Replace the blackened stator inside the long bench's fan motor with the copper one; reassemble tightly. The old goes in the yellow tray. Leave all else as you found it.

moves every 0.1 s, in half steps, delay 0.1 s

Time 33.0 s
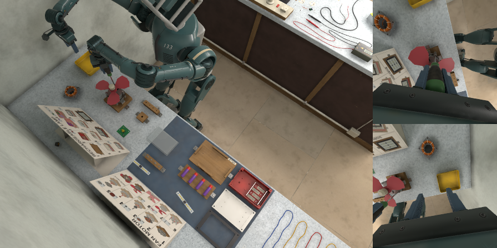C567 R351789480500600500424500565056e380742549 L398800452499600500588501548029e458741407

L497504497499380498500
R500500500 L499504498499380498500e506474517
L501504498498380501500
L501504498498380501500e509472518
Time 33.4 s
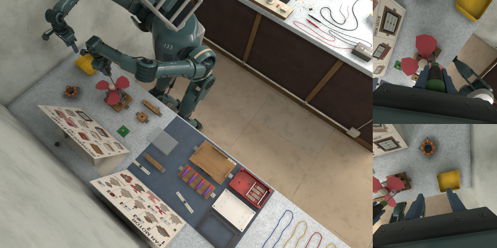C567 R351789480500600500424500565056e380742549 L397800451500600500519500598029e460736410

L501504498500378500500
L501504498500378500500e508472523
L501504498499388498500
L500504500498430501500
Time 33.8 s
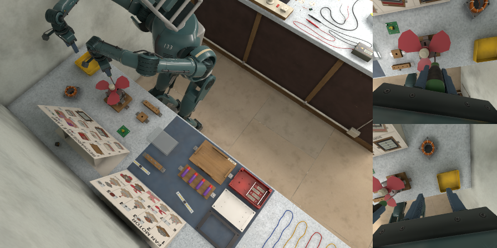C567 R351789480500600500424500565056e380742549 L398800451500600501437499578029e461730414

L500504500498474501500
hold
L499504498500500500500
L500504500500492500500
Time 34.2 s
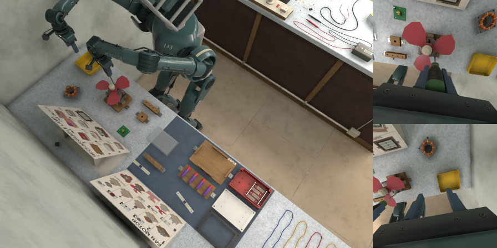C567 R351789480500600500424500565056e380742549 L398800451500600500428500570029e462730414

L502504499500452500500
L502504499498408501500e502494506
L502504501498386501500e500500500
L502504501498388501500e498506494
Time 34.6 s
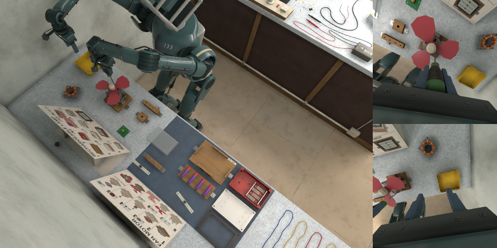C567 R351789480500600500424500565056e380742549 L398800451500600500402500521029e462729415

L502504499500428500500
hold
hold
hold
